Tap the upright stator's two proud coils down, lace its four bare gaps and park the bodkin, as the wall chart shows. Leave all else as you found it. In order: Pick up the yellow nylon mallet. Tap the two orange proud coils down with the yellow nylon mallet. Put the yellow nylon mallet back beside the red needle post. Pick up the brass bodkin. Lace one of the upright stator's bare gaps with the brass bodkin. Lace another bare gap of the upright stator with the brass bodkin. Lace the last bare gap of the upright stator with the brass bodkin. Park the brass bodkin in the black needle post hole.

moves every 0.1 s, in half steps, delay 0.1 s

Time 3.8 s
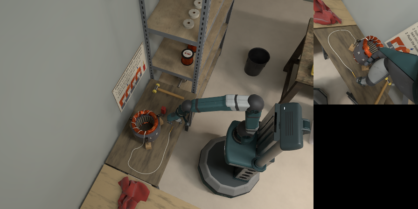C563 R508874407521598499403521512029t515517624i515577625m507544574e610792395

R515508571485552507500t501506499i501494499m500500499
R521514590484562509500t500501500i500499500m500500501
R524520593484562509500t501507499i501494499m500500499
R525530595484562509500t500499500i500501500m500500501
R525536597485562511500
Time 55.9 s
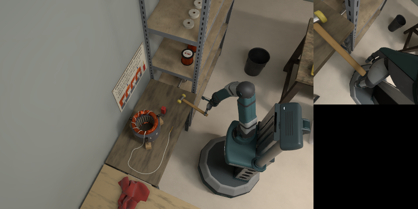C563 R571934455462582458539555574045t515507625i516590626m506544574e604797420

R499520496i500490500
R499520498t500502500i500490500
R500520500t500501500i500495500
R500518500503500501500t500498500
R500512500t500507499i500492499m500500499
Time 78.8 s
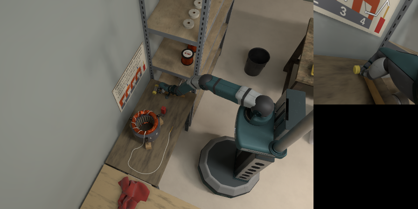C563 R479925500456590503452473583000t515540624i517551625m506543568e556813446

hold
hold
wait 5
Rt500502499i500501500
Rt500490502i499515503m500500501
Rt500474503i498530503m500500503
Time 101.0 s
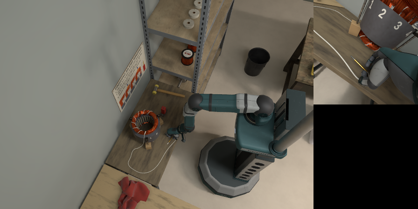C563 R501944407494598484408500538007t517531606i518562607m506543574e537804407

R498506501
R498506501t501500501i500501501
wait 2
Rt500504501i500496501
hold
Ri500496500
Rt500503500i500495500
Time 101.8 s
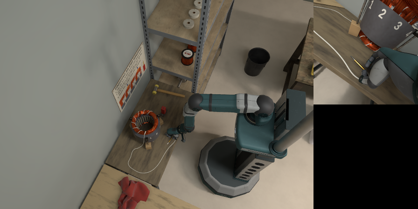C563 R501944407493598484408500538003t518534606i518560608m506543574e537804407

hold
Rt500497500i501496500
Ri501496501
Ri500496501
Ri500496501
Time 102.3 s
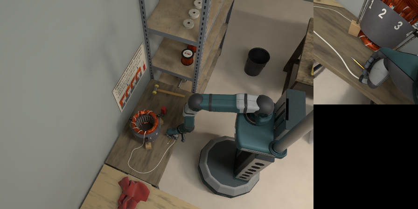C563 R501944407493598484408500538000t518533605i519554607m506543574e537805407

Ri500496500
R504506499t500499501i500496500
Ri500500501
Rt500502500i500498499m500500499
Rt500504499m500500497
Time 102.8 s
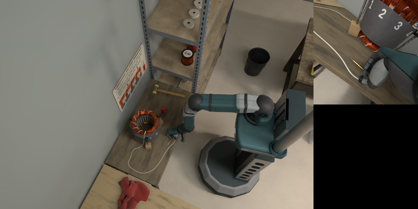C563 R501944407493598484408500538000t518532606i519551607m506543574e537804407

hold
Ri500497499m500500497
Rm500500497
hold
Rm500500497
R500502500
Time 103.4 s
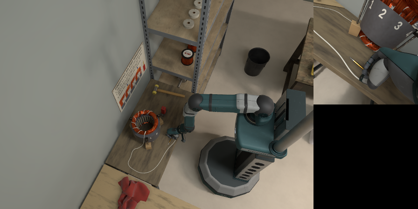C563 R501944407493598484408500538000t518535605i519551607m506543569e537804407

R500494500
R500488500
R500482500t500502499i501496498m500501498
R502476499t500500499i501497498
R500468500m500500499
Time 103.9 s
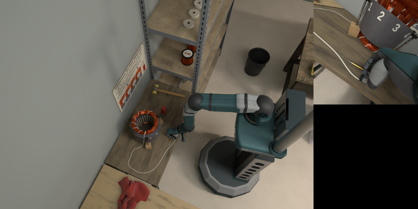C563 R501942407493598484408500538000t518535606i519551608m506544567e537802407

R498458501m500500501
R500450500i500498499
R502458499t500501500
hold
R499496498
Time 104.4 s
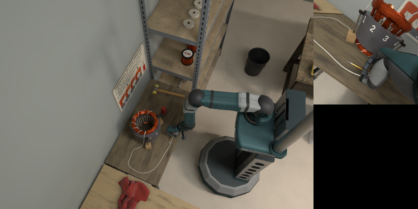C563 R501931407493598484408500538000t518534606i519551608m506544567e537792407

hold
hold
R486470463495498504500
R473440423489496506500
R463424405487496506500
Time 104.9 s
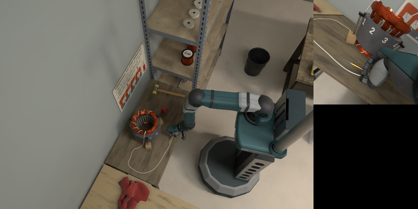C563 R500929404493598482407500538000t518535606i519551608m506544567e537790405

R459428406487496504500
R454428410487496504500t500501499i500497498
R453430412487496504500t501502499i501497498m500500499
R451432415487496504500t501503498i501496497m500500498
R448434418489498504500m500500497
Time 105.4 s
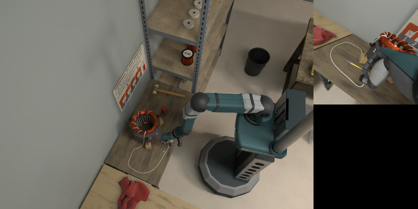C563 R489910381489595471406500534000t518535606i519551608m506544567e538774390

R440436425489498504500
R430436428490498503500t500503498m500501498
R421438433492498502500
R414438437492498502500
R406438444493498504500
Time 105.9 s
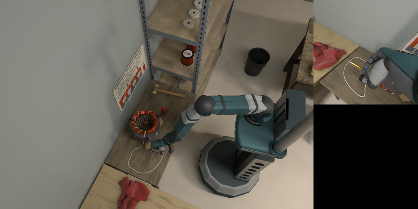C563 R473893362487592462405500532000t518535606i519551608m506545563e542765381

R401440448495498504500m500500499
R394442452495500504500
R396448458497500503500
R433466475
R474486492499500503500
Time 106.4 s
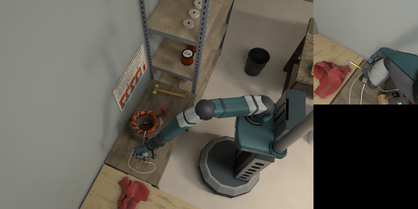C563 R447878348486590458405500532000t518535606i519551608m506545562e542768376

hold
Rt500501499i501497498
Rt499500500i500498499m500499502
Rm500499503
Rm500499504
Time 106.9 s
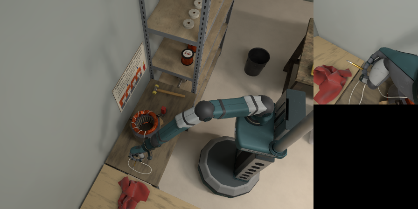C563 R444876347485589458405499532000t518535606i520551608m506545563e542769376

R501500502t500500499
R501502502t501502499i501497498m500500502
hold
hold
hold
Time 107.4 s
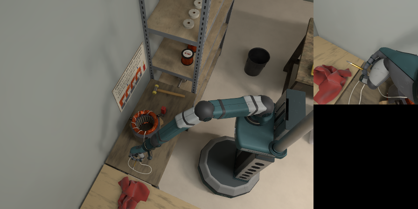C563 R444877347485589458405499532000t518535606i520551608m507544567e541769376

hold
R499498504 B500500501
R498498507 B500500504
R499500511500502500500 B500500508
R498500513 B500500512
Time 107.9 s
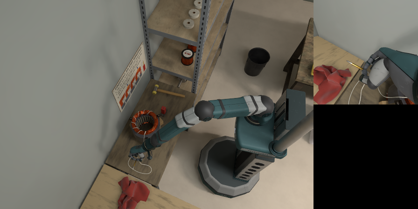C563 R444877347485589458405499532000t518535606i520551608m507544567e541769376

R497500518500502500500 B500500515
R495500525500504500500 B500500517
R492500534500506500500 B500500520
R491500543500506500500 B500500521
R490500547500508500500 B500500523
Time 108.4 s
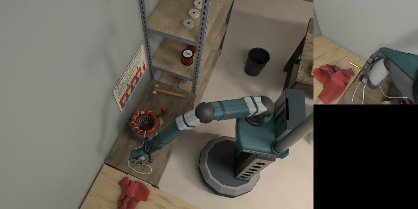C563 R445877342486589457404499529000t518535606i520551608m507544567e542769374

R489500552500508500500 B500500523
R489500556500508500500 B500500524
R489500558502508499500 B500500523
R488498559500508500500 B500500522
R487498557500510500500 B500500519
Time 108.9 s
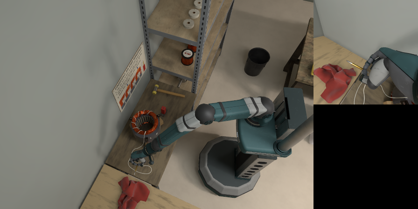C563 R446877339486590458404499528000t518535606i520551608m507544567e542769372

R487500557500510500500 B500500517
R488500552500508500500 B500500514
R490500545502506499500 B500500511
R493500538502506499500 B500500507
R493500532
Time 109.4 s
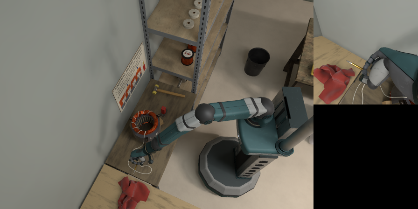C563 R445877342486590458404499530000t518535606i520551608m507544567e541768372

R493500525501504502500
R496500520
R499500515500502500500
R499498509500502500500
hold
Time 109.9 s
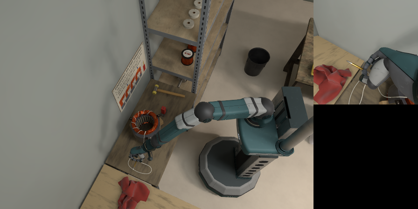C563 R444877347485590459405498532000t518535606i520551608m507544567e541768374

hold
hold
hold
R549500520498504501500
R595500541497506499500
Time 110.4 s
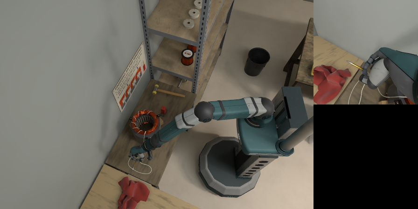C563 R444877347484590459405498532000t518535606i520551608m507544567e541768375

R621498555497508499500m500500501
R620500558497508499500t500503498i500496498
R615502562499510498500m500500499
R609502563499510498500t500504498m500500498
R606500568502510499500i501495497m500500497
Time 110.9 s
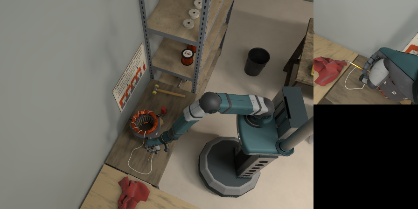C563 R471877361481589458408499539000t518535606i519551608m507544567e547753380

R603500572504510499500t500505498i501494497m500500497
R599502577504510499500
R596502582506512498500m500501498
R594500587508512499500t501505497
R590500591510514499500
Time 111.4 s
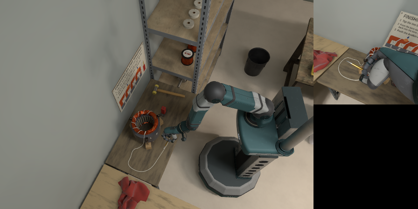C563 R496877380477590463412498548000t518535606i519550608m507544564e552745389

R588500596510514499500
R581500594512514498500
R550500564508510498500
R519502527
hold
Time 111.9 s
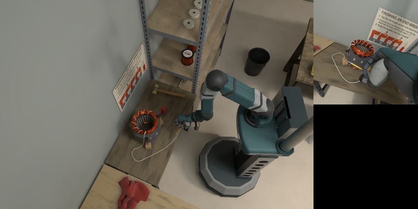C563 R516876401474593473418494557000t518535606i519550608m507545563e554742402

R501500502502500499500t500504498i501496497
Rt500502499i501497498m500500501
R501500502m500499503
Rm500499504 B500500501
B500500506
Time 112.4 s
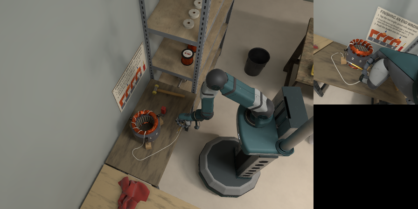C563 R516876402474593473418494557000t518535606i520550608m507545564e555742403

B500500514
B500500524
B500500532
B500500541
R499500498500500500500 B500500549
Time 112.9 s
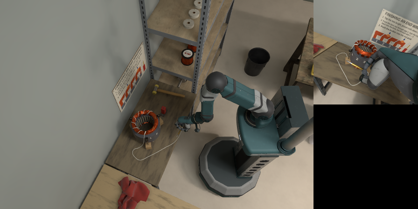C563 R516877395476593472415494552000t518535606i520550608m507544567e554742398

B500500556
B500500563
B500500569
R502500499 B500500574
B500500579
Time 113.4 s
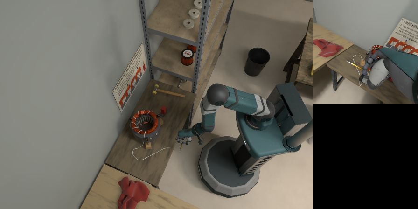C563 R517877370482593468406494534000t518535606i520550608m507544567e554742381

B500500582
B500500584
B500500586
B500500587
B500500587
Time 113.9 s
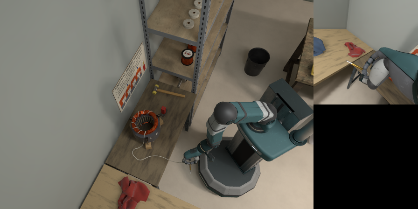C563 R528877337493593464400494505000t518535606i520550608m507544567e560743357

B500500586
B500500583
B500500580
B500500575
B500500571
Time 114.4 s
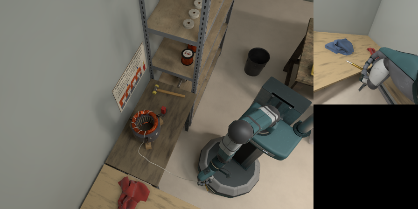C563 R549877307504593463403494475000t518535606i520550608m507544567e573742336

B500500565
B500500558
B500500551
B500500543
B500500535
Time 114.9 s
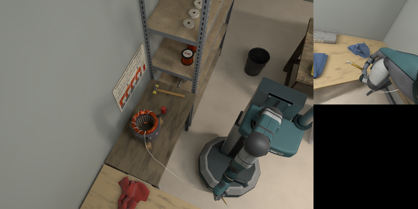C563 R569877289512593465412494454000t518535606i520550608m507544567e586742324

B500500526
R498500501 B500500517
B500500508
B503500498
B509500486
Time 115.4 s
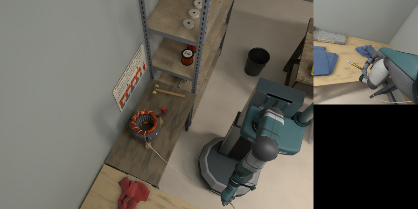C563 R578877284515593466416494446000t518535606i520550608m507544567e592743320

B517500472
R497500497 B525499460
R496500499 B533499449
B539498440
B544497433
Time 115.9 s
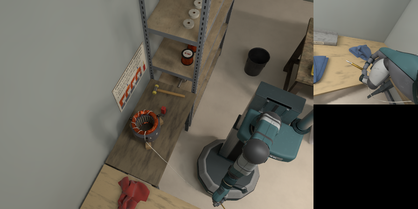C563 R562876283511593465411494456000t518535606i520550608m507544567e580742316

B549497425
B552496423
B554496418
B554496418
R499500503 B554496419
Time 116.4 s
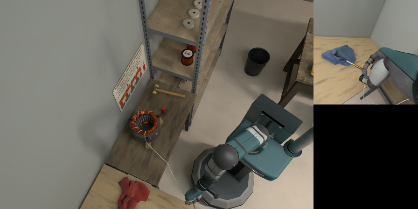C563 R523877285501593463402494481000t518535606i520550608m507544567e549742313

B551496422
B548496428
B544497434
B538498443
B532498452
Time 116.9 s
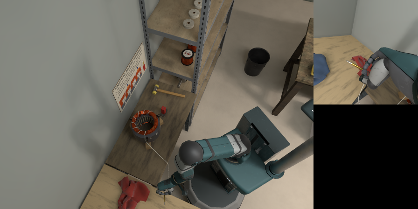C563 R484877298491593464401494508000t518535606i520550608m507544567e517742318

R503498501 B525499462
B517499475
R502498499 B509499487
R504498499
hold
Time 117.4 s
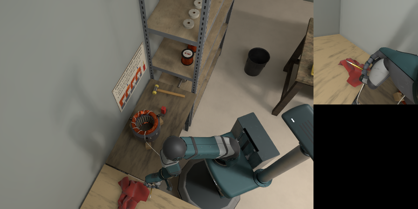C563 R468877307487593466402494520000t518535606i520550608m507544567e503742322

hold
hold
B500500500
hold
hold
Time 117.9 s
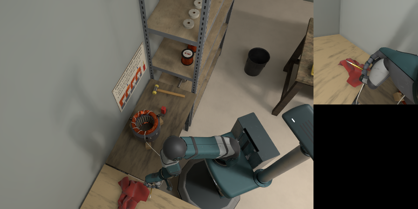C563 R468877307487593466402494520000t518535606i520550608m507544567e503742322

hold
hold
hold
hold
hold
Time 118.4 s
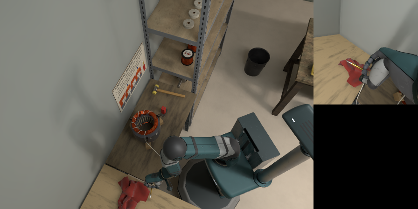C563 R468877307487593466402494520000t518535606i520550608m507544567e503742322

hold
hold
R495492504500502500500
R474456523496512501500
R449416544492522502500
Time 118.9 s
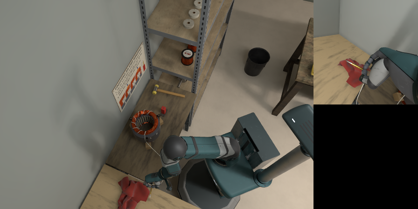C563 R468875307487593465402494521000t518535606i520550608m507544567e504742323

R438392556489528504500t501503499m500500501
R437388558488528502500
R438388556486528502500
R440386555487528504500
R446386555485528505500t501502499
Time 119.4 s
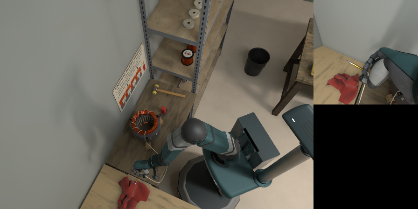C563 R451848320476588460411496545000t518535606i520550608m507544568e522724333

R448384555483528506500
R452384551483528506500
R455382548482528508500t500503498i500497497m500500499
R457380548477530507500t500504498i500496497
R459378547475530508500m500500498
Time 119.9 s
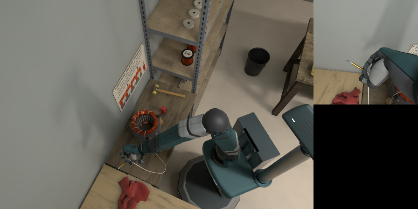C563 R438817332460579454425501566000t518535606i519550608m507544567e542714338

R458376545473532509500t501505498i501495497m500500497
R460376545470532510500
R464376543468532511500m500501498
R466374543468532512500m500501498
R467374540470528512500
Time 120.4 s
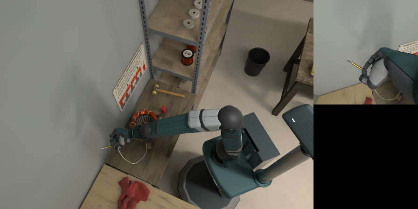C563 R427784343441562449445516582000t518535606i519550608m507545564e554711338

R469374540473526513500
R475372540475524514500
R479372540480520515500
R485372538486516515500
R490372539492512513500
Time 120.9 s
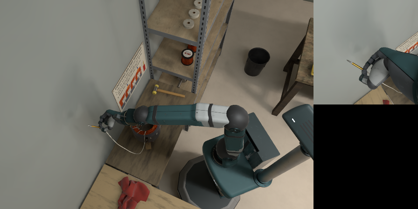C563 R420751353424543452461529587000t518535606i519550608m507545563e559710339

R494372540497510516500
R497372543499510517500
R500372544502510520500
R502372546505508522500
R504370545507508523500
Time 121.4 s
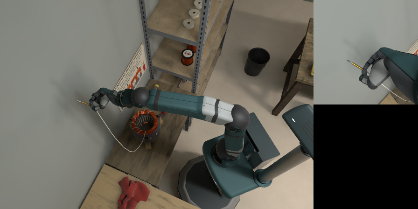C563 R418717364415531458465526590000t518535606i519550608m507545563e560710339

R508378544509508522500
R505422530
R502472514504502505500
R499498503
R500500500501500502500t500503498i501496497
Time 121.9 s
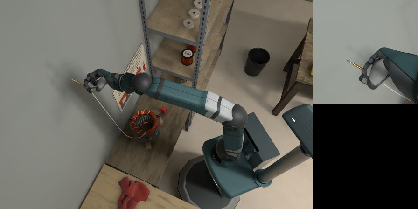C563 R419697371410523463466517593000t518535606i519550608m507545563e558711340

Ri501497498m500499502
Rt500502499m500499503
Rm500499503
Ri500497498m500500503
hold
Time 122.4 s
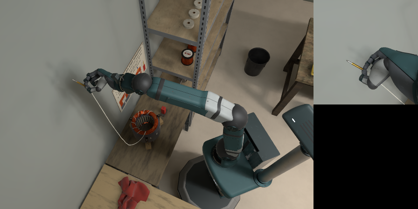C563 R419696371410522463466517593000t518535606i520550608m507544566e558710340

hold
hold
hold
R518452524503506510500
R538406546506510517500
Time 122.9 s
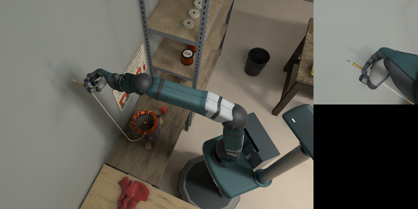C563 R419696371410522463466516593000t518535606i519550608m507544567e558711340

R552388563507514521500
R554402571506516519500t500503499
R553424579507518515500t500503498
R556442587506520513500t500504498i501496497m500500499
R561456598506524511500i501495497m500500497
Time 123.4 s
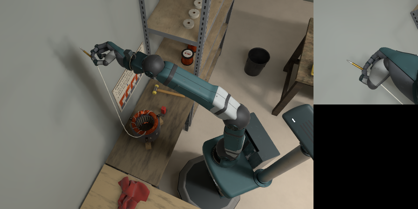C563 R431672389403509477478506597000t518535606i519551608m507544567e560710341

R567464609503526510500t500505498
R567474615502526508500m500500497
R564480620504528505500m500501498
R563486623503528503500
R561490623501526502500
